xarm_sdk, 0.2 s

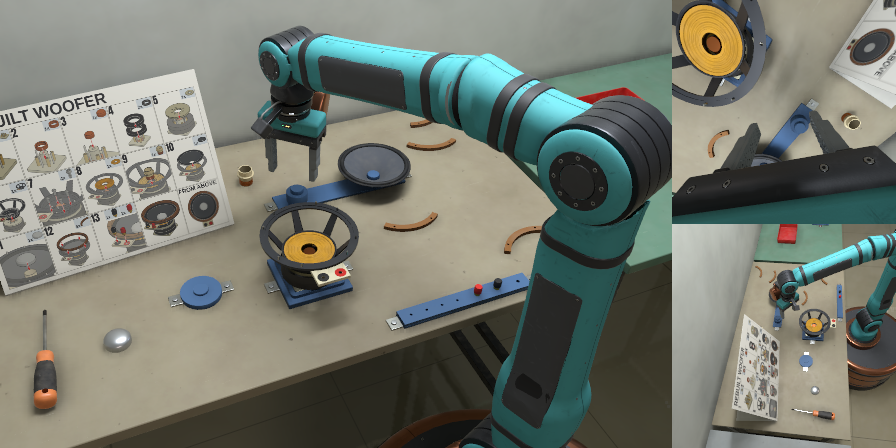R 549 264 137, 0 0 -100, 56 83 0, 69. Camera -450 467 901, 72 -21 -66, -25 -97 3
arm.set_servo_cartesian([549.5, 263.7, 137.1, -179.7, -0.1, 145.6])
arm.set_gripper_position(532)

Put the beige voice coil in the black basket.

arm.set_servo_cartesian([609.3, 262.2, 125.3, -179.7, 0.1, 128.1])
arm.set_gripper_position(501)
